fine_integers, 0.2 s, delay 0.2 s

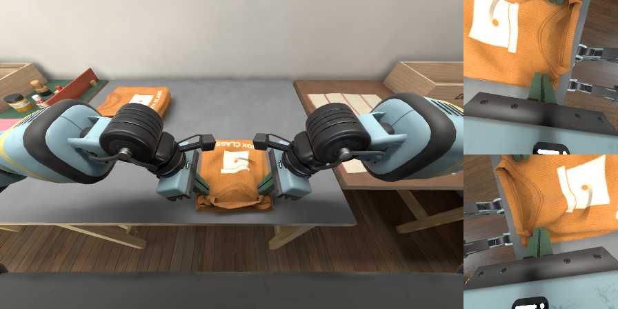R 394 -78 33, 0 38 -93, 100 -1 0, 2. L 391 70 33, -1 -38 -93, -100 1 1, 3. Base. Head 0 52. Camera 222 0 393, 62 0 -79, 0 -100 0
39385,-7806,3317,-20143,-20028,-3965,180,39115,6971,3252,20006,-20075,3822,348,0,0,0,7,9083

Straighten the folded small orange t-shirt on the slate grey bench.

39387,-7886,3373,-20130,-20072,-3941,1167,39106,6969,3224,20016,-20069,3815,951,20,-1,0,5,9058
